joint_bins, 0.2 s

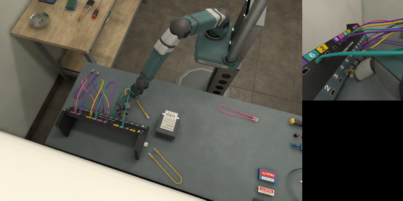R joints -55 57 84 -15 66, 458 629 912, -16 73 -67, 99 13 -10, 1, tips 15 36 123, 16 59 125, 7 45 63. Torso joints 672. Base. Camera 125 932 2090, 16 -35 -93, -95 -30 -5

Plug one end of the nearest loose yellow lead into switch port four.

128 128 128 128 128 3 127 119 130 127 138 131 128 128 128 128 128 128 128
